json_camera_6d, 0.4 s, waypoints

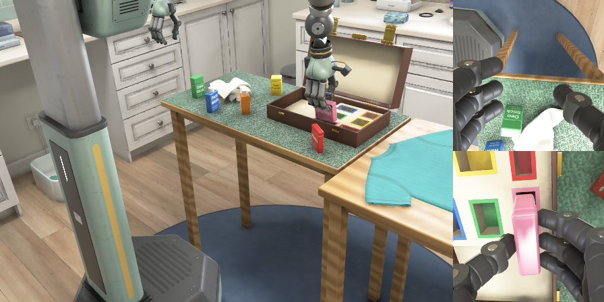R 289 -145 1365, 17 84 52, -70 47 -53, 16, tips 0 -18 145, 23 15 147, 0 16 147, -23 15 147. L -224 -434 1776, 7 87 48, 71 -38 59, 46, tips 0 33 145, 23 -31 147, 0 -32 147, -23 -31 147. Base. Camera 1462, -8 -87 -49
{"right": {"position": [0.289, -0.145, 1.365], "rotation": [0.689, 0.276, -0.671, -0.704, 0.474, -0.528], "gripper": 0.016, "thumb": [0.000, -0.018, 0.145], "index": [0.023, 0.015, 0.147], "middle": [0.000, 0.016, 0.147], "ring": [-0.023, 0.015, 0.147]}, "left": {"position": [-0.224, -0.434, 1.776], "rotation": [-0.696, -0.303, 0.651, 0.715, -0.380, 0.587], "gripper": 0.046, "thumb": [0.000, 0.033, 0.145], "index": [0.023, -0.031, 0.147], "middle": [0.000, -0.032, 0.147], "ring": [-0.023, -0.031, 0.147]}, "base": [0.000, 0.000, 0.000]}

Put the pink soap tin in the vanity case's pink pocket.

{"right": {"position": [0.288, -0.137, 1.369], "rotation": [0.688, 0.278, -0.670, -0.705, 0.474, -0.528], "gripper": 0.002, "thumb": [0.000, -0.006, 0.141], "index": [0.023, 0.007, 0.145], "middle": [0.000, 0.010, 0.145], "ring": [-0.023, 0.008, 0.145]}, "left": {"position": [-0.225, -0.434, 1.777], "rotation": [-0.686, -0.307, 0.660, 0.724, -0.378, 0.577], "gripper": 0.047, "thumb": [0.000, 0.033, 0.145], "index": [0.023, -0.032, 0.147], "middle": [0.000, -0.032, 0.147], "ring": [-0.023, -0.031, 0.147]}, "base": [0.000, 0.000, 0.001]}
